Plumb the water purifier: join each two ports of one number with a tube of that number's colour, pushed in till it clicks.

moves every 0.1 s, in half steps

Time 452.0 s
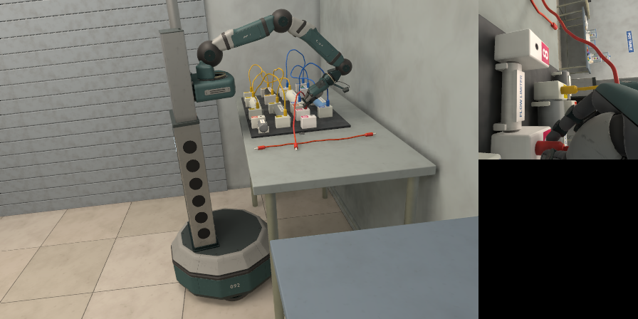C523 R569623686455579541423489438000t515539623i523561626m507545563e543526681

Rt499499500i497501500
Rt499496500i493504500
Rt500495500i498504499
Rt501490501i498505499m500499505
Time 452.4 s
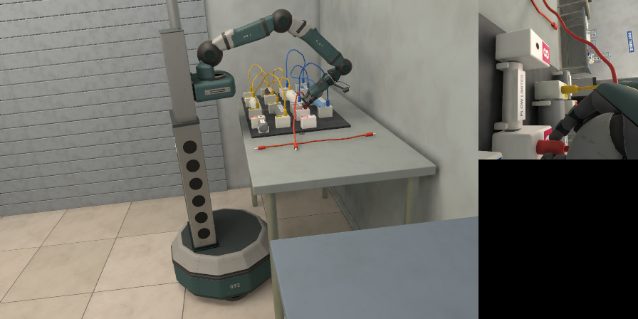C523 R569623686455579541423489438006t514535623i517566626m507545563e543526681

R500500498i498505499m500498507
Rt501494501i499501500m500498508
Ri500498500m500500506
Rm500500503
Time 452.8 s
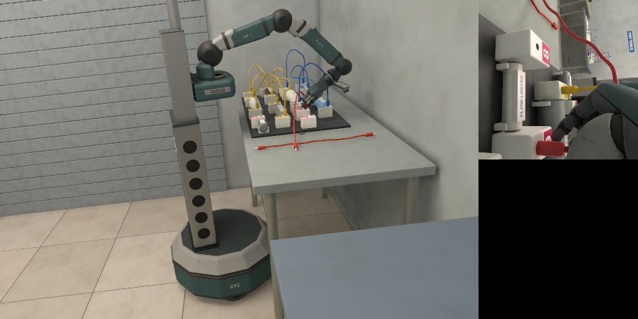C523 R569623686456579541423489438013t515527624i515568625m507543572e543526681

Rt500499500m499500502
hold
Rm500500501
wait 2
R516488485504502497500
R529474467509504494500
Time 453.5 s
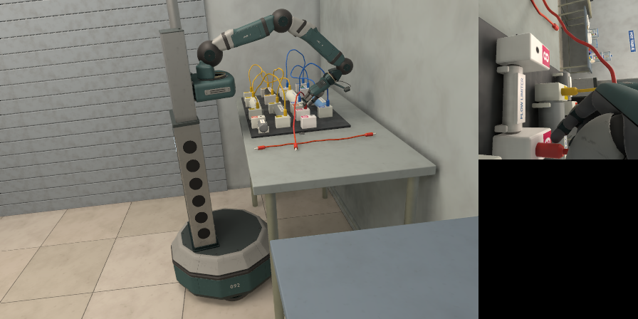C523 R571622684457579543422491438014t515527624i515567625m507543574e543526680

R533470452522498484500t501503499i501496499
R528476447534488472500t501499500i500501500
R526484447541478465500t501503500i500497500
R524492448538474461500t501507499i501493499m500500497
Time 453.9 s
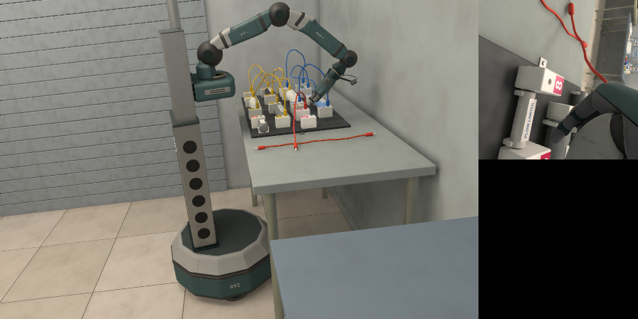C523 R577617674466574558430521432011t516529624i516565625m507543574e541519671

R526498449534470462500t501513497i502487496
R526498449530468461500t499497501i499503501m500500501
R527500451526466459500i498508502
R527500451522462460500
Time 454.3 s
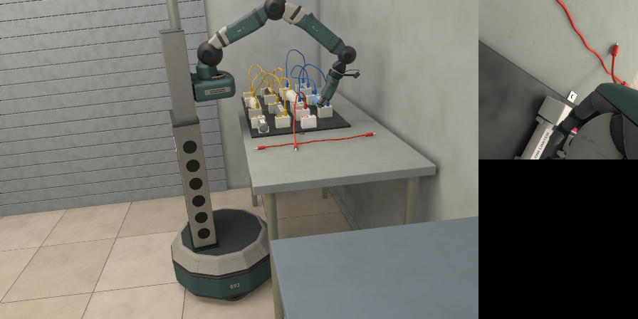C523 R583617663472570566457552427010t515529624i515565625m507543574e536512664

R529500453520460460500
R529500453514458461500
R529498455510456462500t500499500
R527498455508454462500
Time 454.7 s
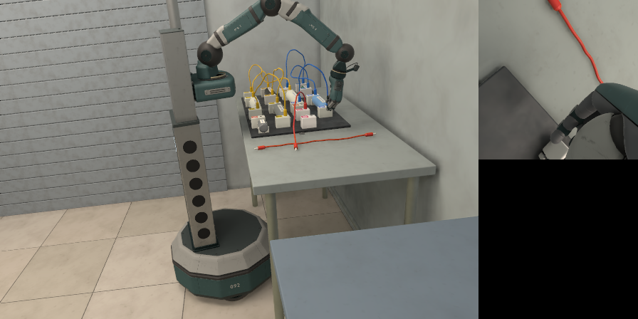C523 R588617653470570565496567426013t515527624i515566625m507543574e533508659

R528498457504452463500
R528498457501452465500
R528498457497452466500
R526498459493452467500
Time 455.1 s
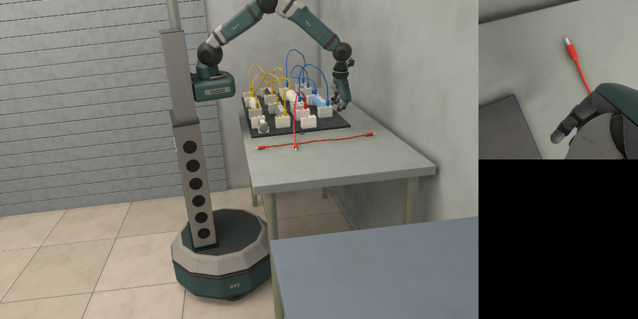C523 R594617644468578553537562431013t515527624i515566625m507543574e530505656

R526498459489452467500
R526496459485450470500
R526496459483450472500
R524496462479452473500
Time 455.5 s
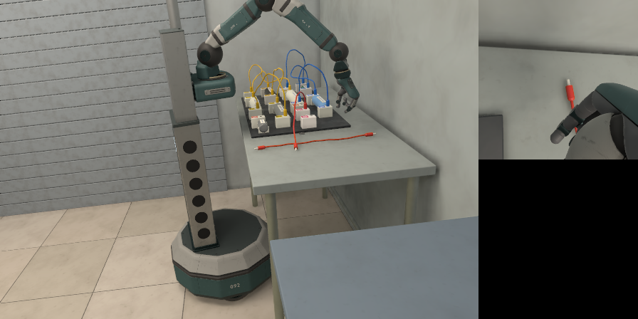C523 R599617635470589533571545445013t515527624i515566625m507543574e527502654

R522498462477452473500
R522498462474452476500
R522498462472454476500
R522498462470456476500
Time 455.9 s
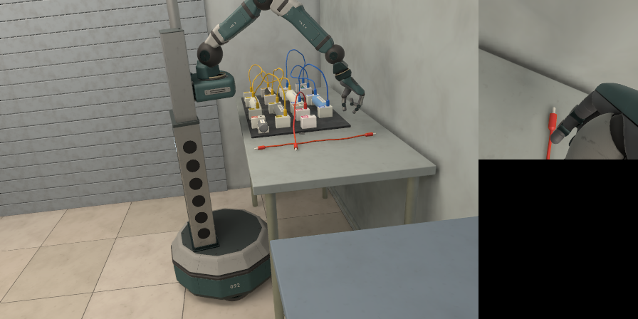C523 R605616626479598507592522466013t515527624i515566625m507543574e526501652

R520500462466456479500
R521500464465456481500
R519502467465460483500
R515502469467466485500
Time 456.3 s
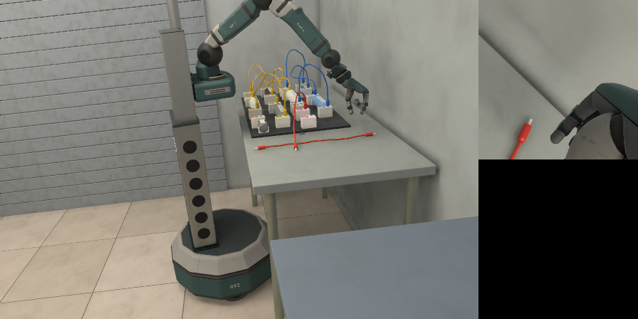C523 R609617618494598479600504491013t515527624i515566625m507543574e525501651

R509502480478480489500
hold
hold
hold
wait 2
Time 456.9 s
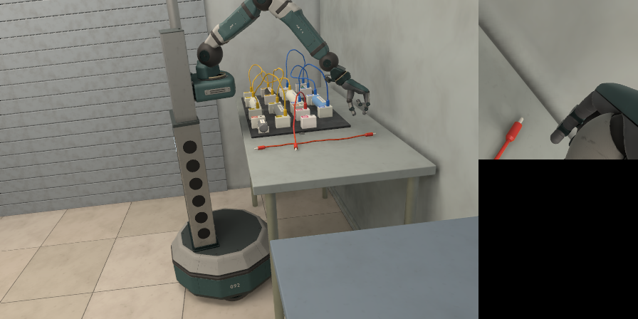C523 R610617616499596472600501497013t515527624i515566625m507543574e526501651

B493500500
B482500500
B468500500
B457500501
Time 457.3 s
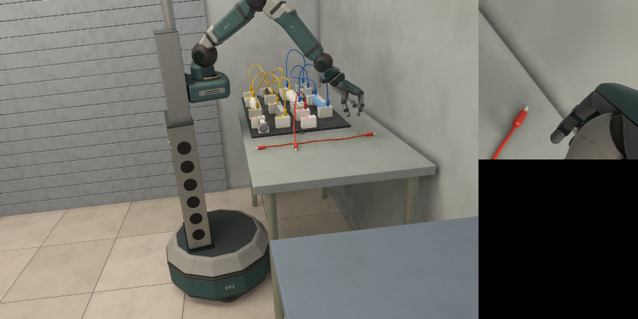C523 R602617614498596472600501497013t515527624i515566625m507543574e519501649

B446500501
B439500501
R498498500 B434500501
B432500501
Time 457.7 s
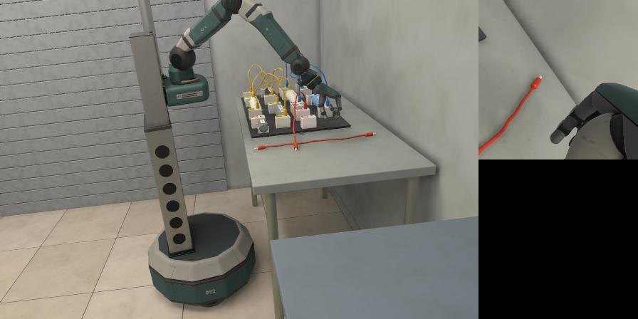C523 R577616608499596472600501497013t515527624i515566625m507543574e496501644

B433500501
B436500500
B443500500
B451500500
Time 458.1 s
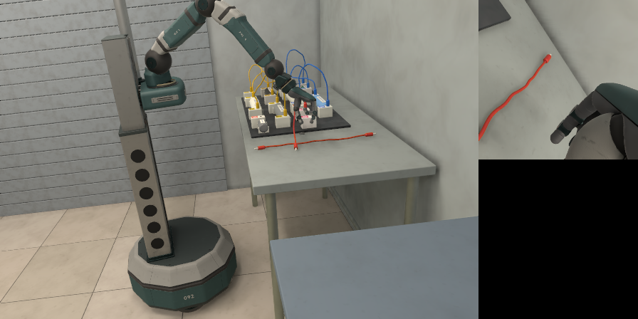C523 R553616603499596472600500497013t515527624i515566625m507543574e471501638

B463500501
B476500501
B489500500
hold
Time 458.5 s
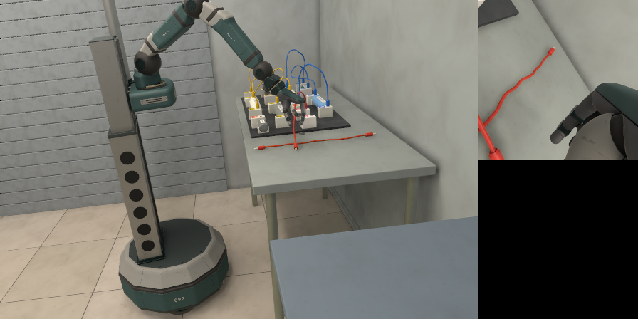C523 R544616601499596472600500497013t515527624i515566625m507543574e460501636

hold
hold
hold
R496524499
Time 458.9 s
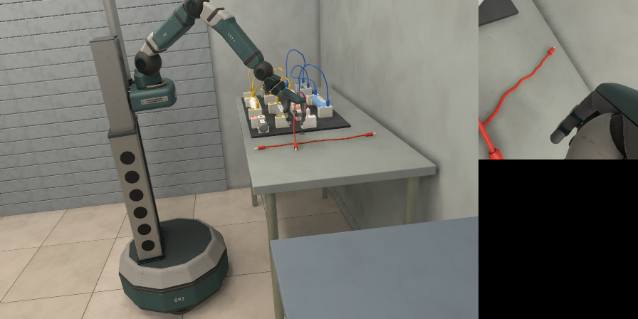C523 R545617601499596472600500497013t515527624i515566625m507543574e460501636

R496550499
R493566497500502498500
R493560497
R494538499
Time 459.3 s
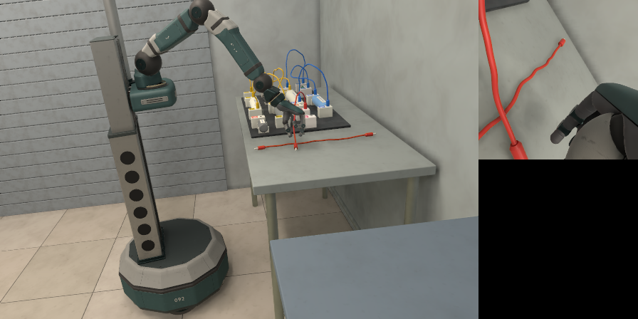C523 R543629601499596472600500496013t515527624i515566625m507543574e464508634

hold
hold
R500500500
R500504500
R502518500
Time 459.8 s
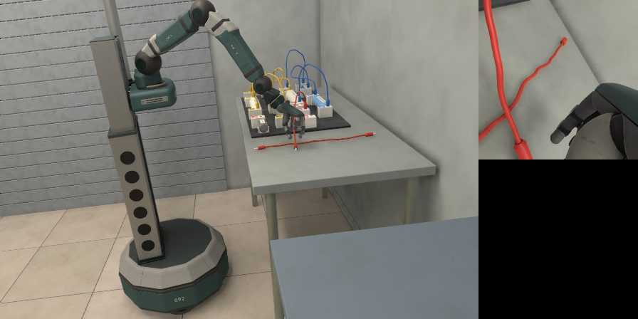C523 R543630601499596472600500496013t515527624i515566625m507543574e464509633

R502532502
R503536504
R501534506500498500500
R499528506
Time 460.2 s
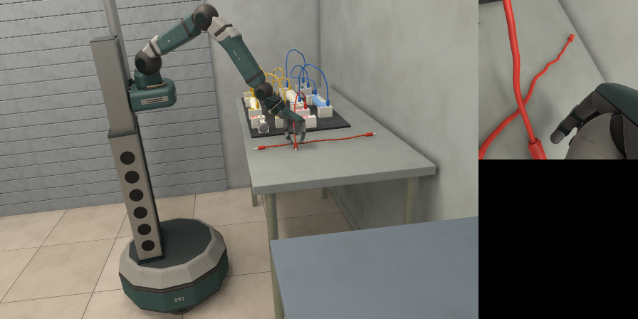C523 R543636601499596472600500497013t515527624i515566625m507543574e467514633

R499522506
R501512504
hold
hold
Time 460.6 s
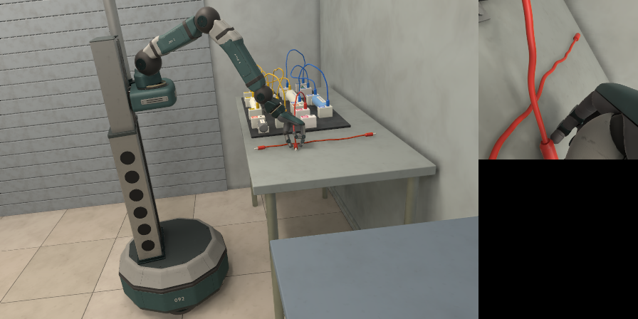C523 R543640602500596472600500497013t515527624i515566625m507543574e468516633

Rt500505500i500495500
hold
Rt500505500i500495500
Rt500504500i501494500
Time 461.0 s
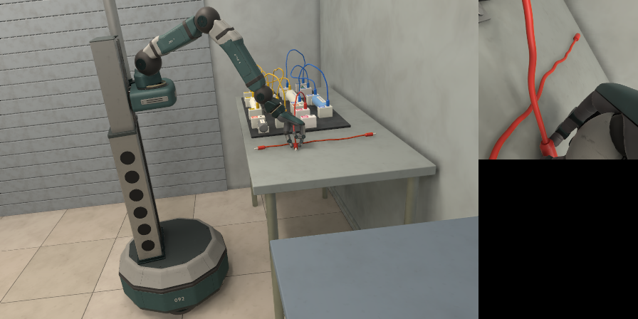C523 R543639602500596472600500497005t515532624i515561626m507543574e468516633

Rt500504500i501495500
Rt500502500
Rt500504499i500496499
Rt501508497i501492497m500500498
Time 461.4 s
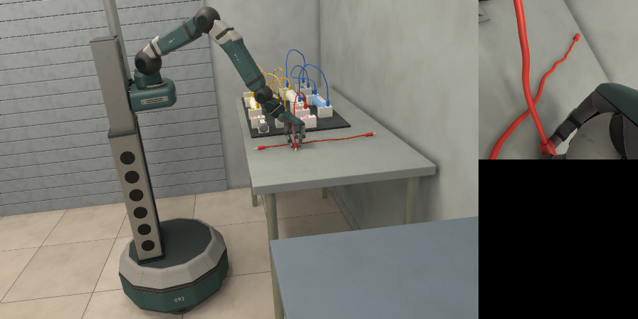C523 R543639602500596472600500497003t515533625i516559626m507543574e468516633

Rt501511496i501490496m500500497
Ri502490496m500500497
Rt501511497i502490497m500500497
Rm500500497
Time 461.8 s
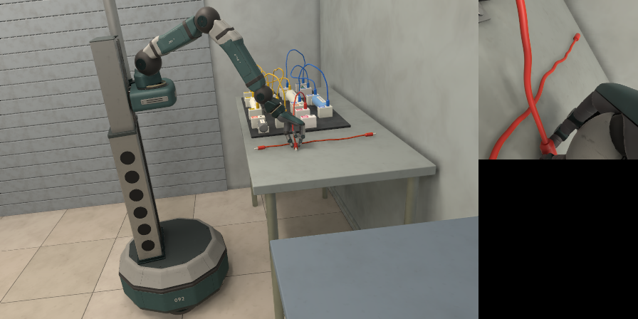C523 R543639602500596472600500497002t515534624i516558625m507543570e468516633

Rm500500497
hold
Rm500500497
hold
Rm500500497
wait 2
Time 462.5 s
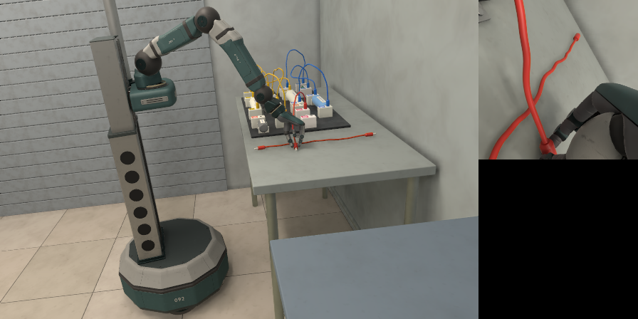C523 R543639602500596472600500497002t515534624i516558626m507544565e468516633

R500480498t502514496i502486495m500501498
R496456501502502498500t502515495i502485494
R487426520509510492500m500501499
R477412544516518485500
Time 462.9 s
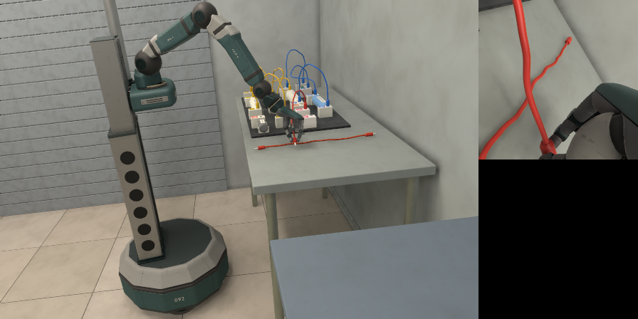C523 R542632603501597474600498494002t515534624i516558625m507545563e465509634

R471400561521524480500
R466400568527526479500
R463404575531528479500
R459412584535528476500
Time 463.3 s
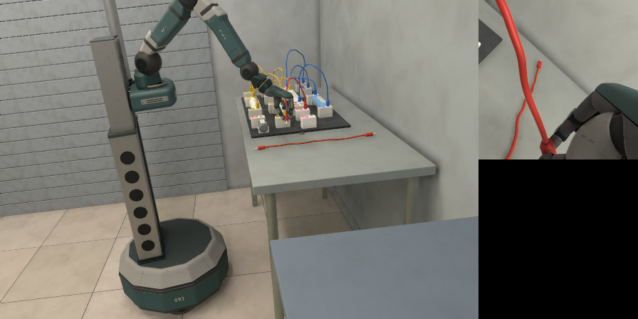C523 R536612617512599490596486475002t515534624i516558625m507545563e453492642

R456428590536528474500
R454448594540528473500
R455470596545526475500
R455488598546524474500
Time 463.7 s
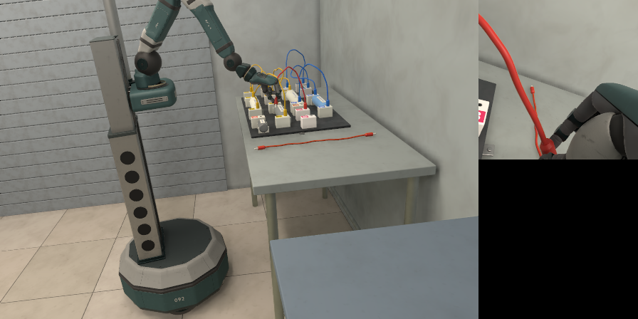C523 R527600637531594513585479452002t515534624i516558625m507545563e442481650

R453502599549520476500
R453514599549518478500
R457526596549514480500
R460536592550512482500
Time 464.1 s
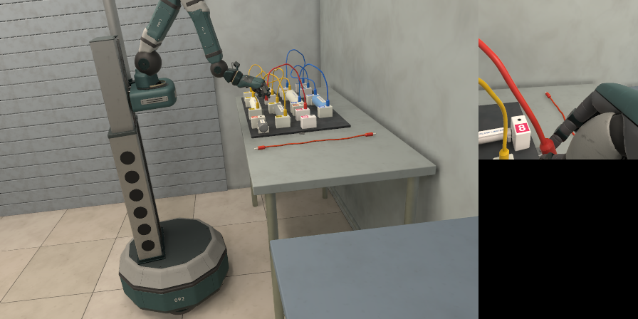C523 R519601657549579538574485435002t515534624i516558625m507545563e444482656

R465546583546508484500
R469552570539506488500
R481556546525502492500
R491554522
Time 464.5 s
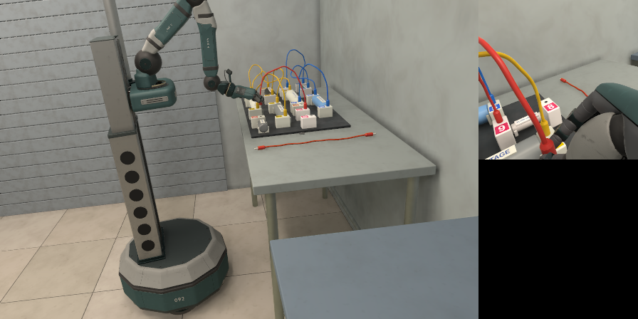C523 R513611671557562554570497429002t515534624i516558625m507545563e458493661

R499534506504500499500
R500512502
hold
hold
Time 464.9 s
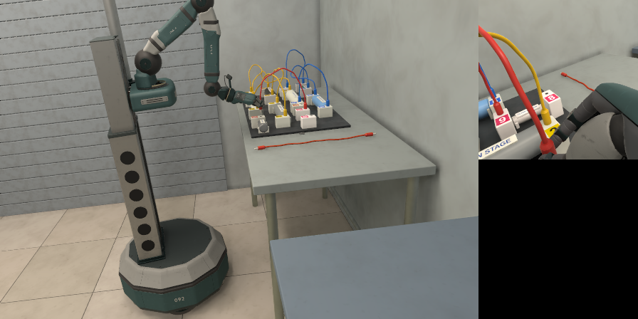C523 R512615672558561555570497429002t515534624i516558625m507545563e462498662

R500512500
R500524500
R500524500
R502516500
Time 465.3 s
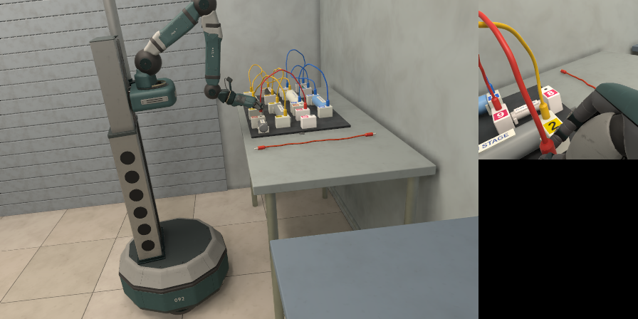C523 R513618672558561555570498429002t515534624i516558625m507545563e465502662

R500510498
R498510498
R498508498498500498500
R498508500498498498500
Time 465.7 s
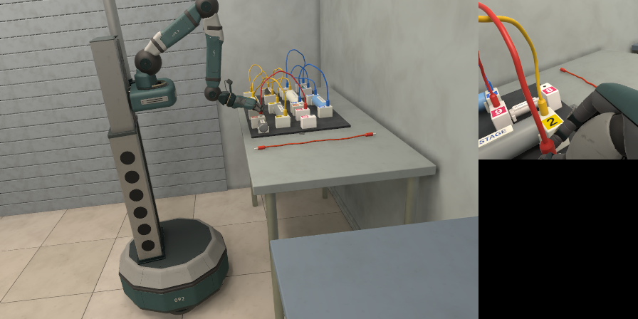C523 R512620672558561555570497429002t515534624i516558625m507545563e467504662

R498506500496498499500
R498508500496498499500
hold
hold
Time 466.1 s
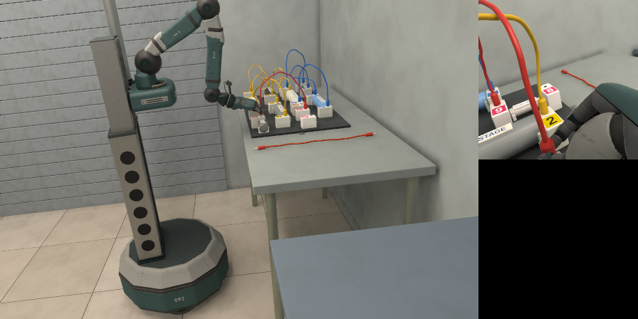C523 R512621672558561554571494430002t516534624i516558625m507545563e468505662

hold
hold
R498502500493496493500t502523491i504478491
R496504503488494488500t503531486i506471485
